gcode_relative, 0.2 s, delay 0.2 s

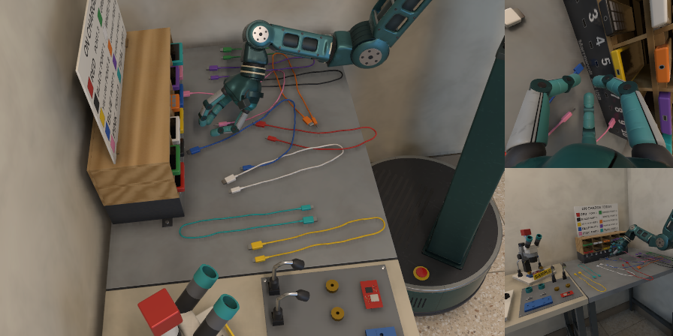R 490 383 68, 49 64 -59, 87 -29 40, 25, tips 0 -24 152, 14 8 153, -20 12 152. Base. Camera -121 1105 1058, 35 -51 -78, -86 -50 -6

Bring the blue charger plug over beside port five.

G91 G1 X7.3 Y17.7 Z-14.5 A-0.3 B-0.3 C-0.1 S25.7
